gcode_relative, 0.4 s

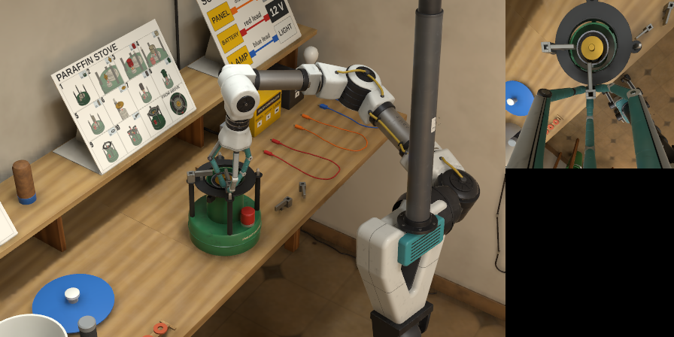R 540 99 248, 11 3 -99, -88 -46 -11, 17, tips 0 -14 200, 15 9 200, -11 7 198. Base. Camera -728 1181 1534, 59 -55 -59, -67 -74 2

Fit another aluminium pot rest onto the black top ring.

G91 G1 X-0.2 Y0.0 Z-12.1 A-2.6 B1.3 C-1.4 S2.0
